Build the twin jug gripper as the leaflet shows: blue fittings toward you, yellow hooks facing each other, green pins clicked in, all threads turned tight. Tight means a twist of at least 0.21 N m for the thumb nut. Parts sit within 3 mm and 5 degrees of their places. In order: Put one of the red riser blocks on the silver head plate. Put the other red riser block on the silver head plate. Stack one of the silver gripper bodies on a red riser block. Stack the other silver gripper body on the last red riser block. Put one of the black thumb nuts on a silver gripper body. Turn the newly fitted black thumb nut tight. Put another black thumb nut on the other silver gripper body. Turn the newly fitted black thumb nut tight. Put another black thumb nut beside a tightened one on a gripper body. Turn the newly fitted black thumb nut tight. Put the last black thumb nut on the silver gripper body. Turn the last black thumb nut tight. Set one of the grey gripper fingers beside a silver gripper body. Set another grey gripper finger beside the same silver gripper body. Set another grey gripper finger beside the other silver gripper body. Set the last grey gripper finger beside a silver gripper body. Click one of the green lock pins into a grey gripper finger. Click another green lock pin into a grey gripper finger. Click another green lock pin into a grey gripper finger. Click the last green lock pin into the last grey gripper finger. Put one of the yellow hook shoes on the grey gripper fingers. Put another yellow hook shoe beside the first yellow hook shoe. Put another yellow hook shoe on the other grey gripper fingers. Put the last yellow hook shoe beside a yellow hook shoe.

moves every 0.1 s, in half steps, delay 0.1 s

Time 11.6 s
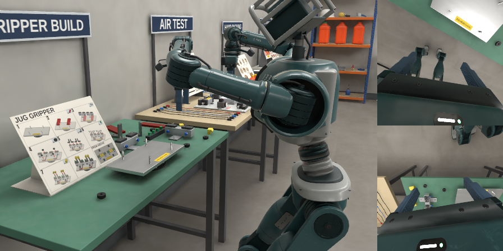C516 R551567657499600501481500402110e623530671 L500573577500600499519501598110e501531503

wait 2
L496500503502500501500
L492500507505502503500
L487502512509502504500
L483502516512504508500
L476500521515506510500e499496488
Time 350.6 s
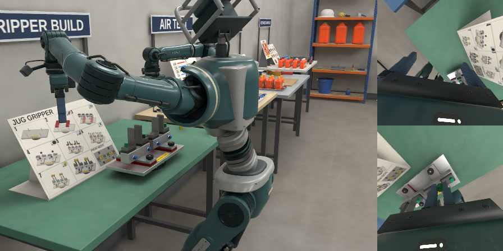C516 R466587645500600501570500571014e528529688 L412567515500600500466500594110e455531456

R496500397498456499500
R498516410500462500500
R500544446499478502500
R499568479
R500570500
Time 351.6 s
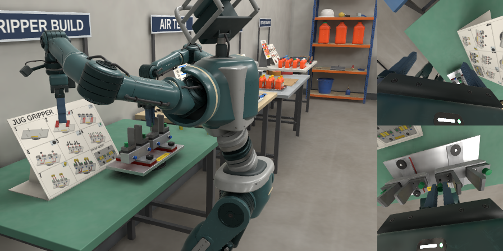C516 R465603620500600500541500591014e509534680 L412567515500600500466500594110e455531456

hold
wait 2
R500506500502500501500
R500512500504500502500
R498514499
R498512499
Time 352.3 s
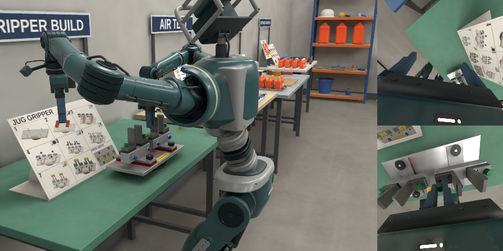C516 R465604620499600501542499591014e509534679 L412567515500600500466500594110e455532456

R500510500
R500508500
R500508500
R500510500
hold
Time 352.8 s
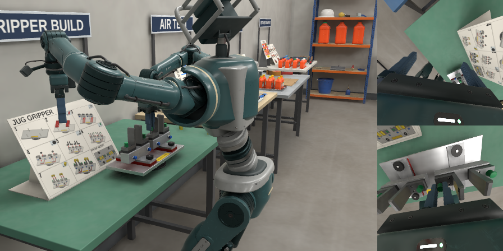C516 R464607620499600502541499591014e508536679 L412567515500600500466500594110e455532456

hold
hold
R502510501e500498500
R500518500
R500520500500500500500
R500516500
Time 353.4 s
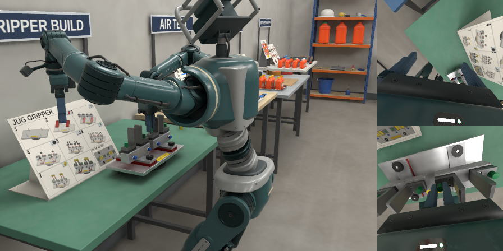C516 R464608620499600501541499591014e508536679 L412567515500600500466500594110e455531456

R500516500
R500520500
R500522500
R500518500
hold
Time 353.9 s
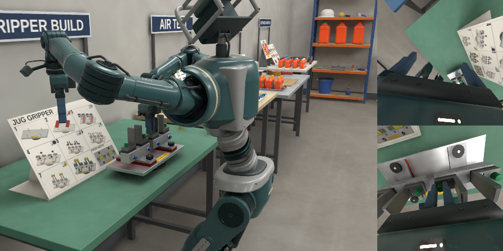C516 R464611620498600502541499591014e507537679 L412567515500600500466500594110e455531456

hold
R502508501
R503500499
R503498499
hold
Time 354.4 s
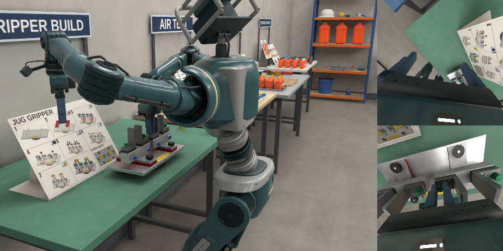C516 R464611620498600502541499591014e507537679 L412568515500600500466500594110e455532456

hold
hold
R503498499500500500512
hold
R500498500
hold
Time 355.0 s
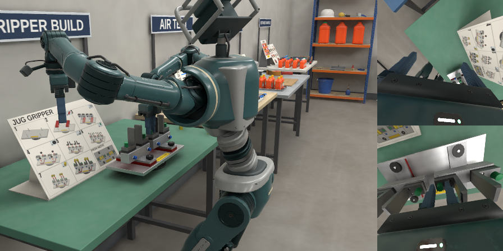C516 R465611620498600502541499591026e508537679 L412567515500600500466500594110e455531456

hold
hold
R500484500
R500464500
R500438500
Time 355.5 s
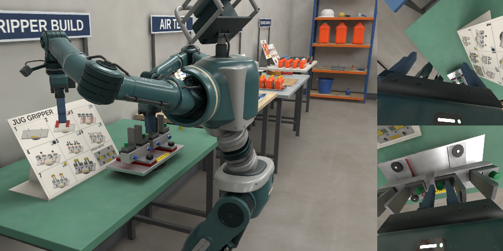C516 R464608620498600502541499591026e508536679 L412567515500600500466500594110e455531456

R502420505500500500530
R515424528498498499500
R534444553e567478531
R547470575500496500500
R553486587500496500500
